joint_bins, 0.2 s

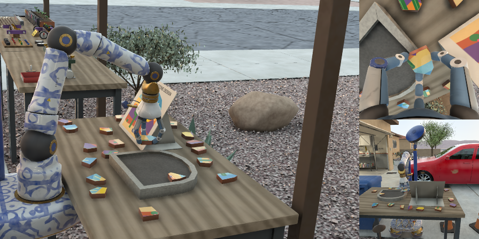R joints -51 15 -50 107 19 65 -30, 455 84 84, -1 10 -99, 92 40 3, 51, tips 0 -33 146, 30 17 146, -28 16 146. Torso joints 416. Base. Camera -163 -1552 709, 40 87 -30, 92 -40 6

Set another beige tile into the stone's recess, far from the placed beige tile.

146 131 128 127 133 129 104 64 128 128 128 128 128 128 128 128 128 128 128 128 128
